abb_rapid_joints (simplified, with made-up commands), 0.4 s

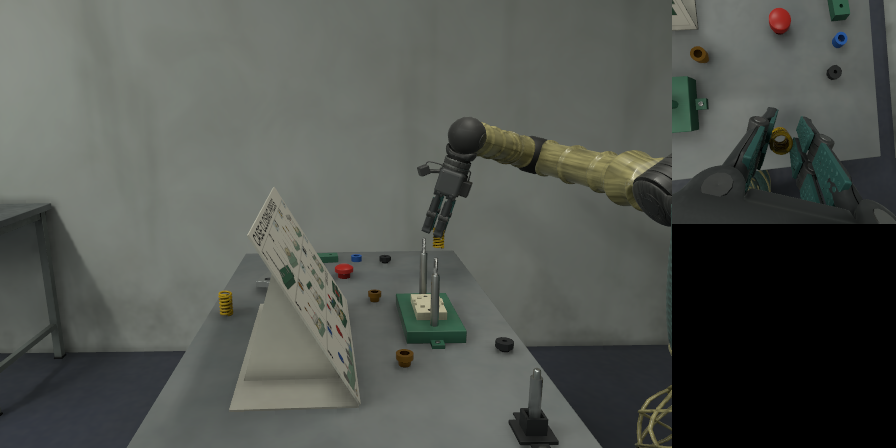R joints 147 88 48 135 85 95 74, 521 -450 135, 26 -15 -95, -49 -87 0, 28. Torso joints 457. Camera 946 785 439, -14 -96 -22, -99 15 -2
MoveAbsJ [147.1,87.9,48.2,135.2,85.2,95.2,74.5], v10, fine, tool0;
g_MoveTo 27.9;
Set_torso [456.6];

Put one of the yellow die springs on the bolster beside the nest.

MoveAbsJ [145.7,73.9,49.6,135.1,92.8,85.0,74.1], v300, fine, tool0;
g_MoveTo 10.7;
